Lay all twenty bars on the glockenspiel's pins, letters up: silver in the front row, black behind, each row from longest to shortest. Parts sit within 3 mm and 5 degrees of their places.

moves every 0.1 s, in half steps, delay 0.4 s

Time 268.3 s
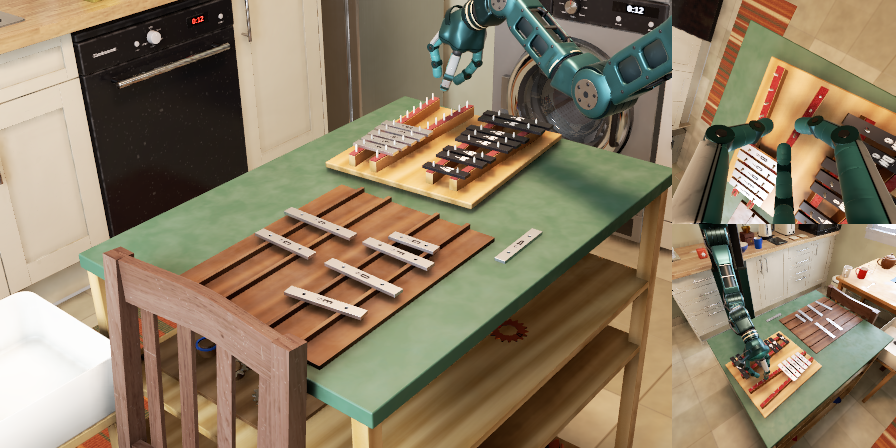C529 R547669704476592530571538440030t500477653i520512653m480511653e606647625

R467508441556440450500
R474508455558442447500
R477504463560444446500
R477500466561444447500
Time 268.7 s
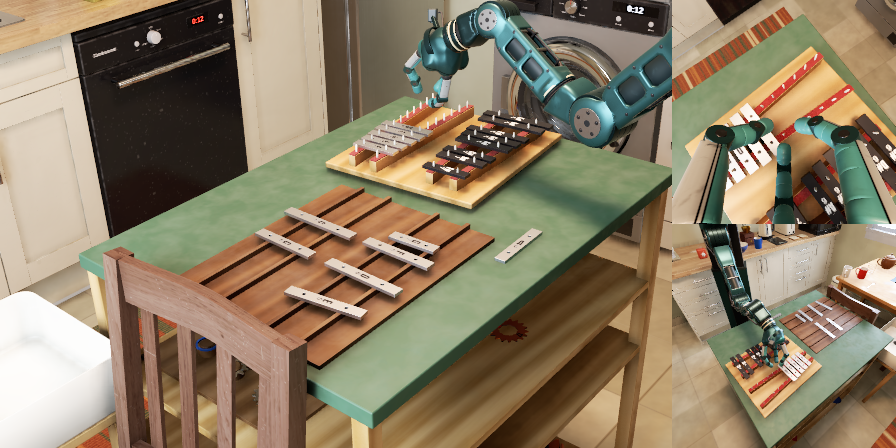C529 R538670690482586547593531479030t500477653i520512653m480511653e603655614

R476494470561444447500
R474492472560446446500
R473486473560448446500
R469484472561446447500
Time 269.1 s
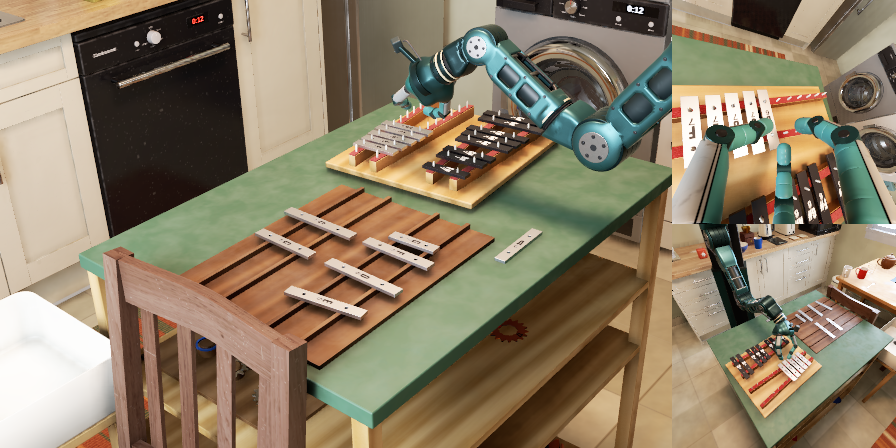C529 R532671680485566574596491527030t500477653i520512653m480511653e602660603

R464482468561446447500
R461480465560446446500
R458478462561446444500
R455480460561448444500
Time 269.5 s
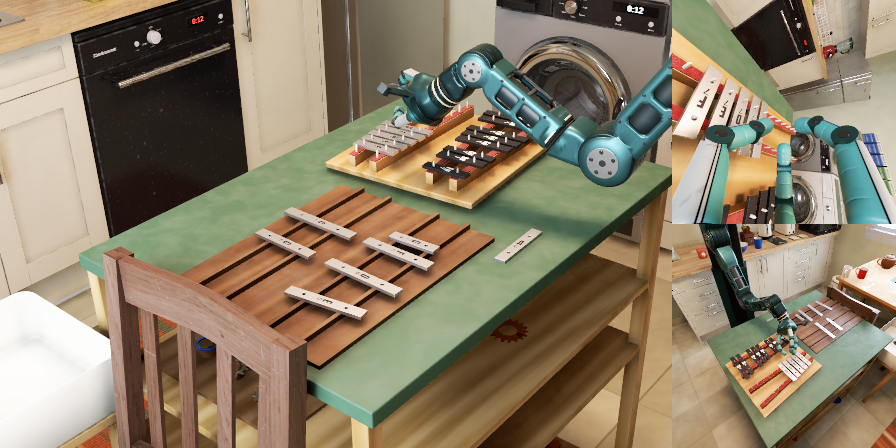C529 R526668674472536589566440546030t500477653i520512653m480511653e604664596

R455480457561448444500
R455480454559448443500
R458482454559448443500
R461488454559450440500
